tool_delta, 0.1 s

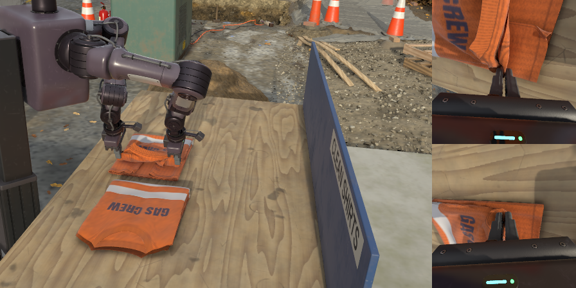R -97 812 1558, 4 94 34, -11 34 -93, 4. L -319 811 1585, 4 94 34, -11 34 -93, 4. Base. Camera 867, 2 43 90, 100 -5 0

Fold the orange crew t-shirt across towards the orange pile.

R499506502501500500496 L500504502500500500502 B500500500
